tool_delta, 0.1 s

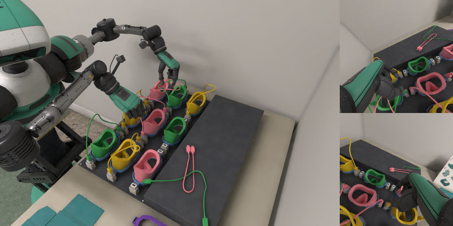R -124 599 656, 13 97 23, 84 2 -54, 12, tips 15 28 124, 15 66 126, 7 43 74, -10 40 67, -22 39 59. L -10 597 848, -12 97 -20, -90 -2 43, 17, tips 15 -25 124, 15 -69 125, 6 -43 74, -10 -40 66, -21 -39 60. Base. Camera 740, 0 67 74, 100 0 0

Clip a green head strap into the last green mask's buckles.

R499502501500500500501t500499500i500500500m500500500r500500500l501500500 L500498501500500500501t500501500i500500500m500500499r500500500l500500500 B519495500
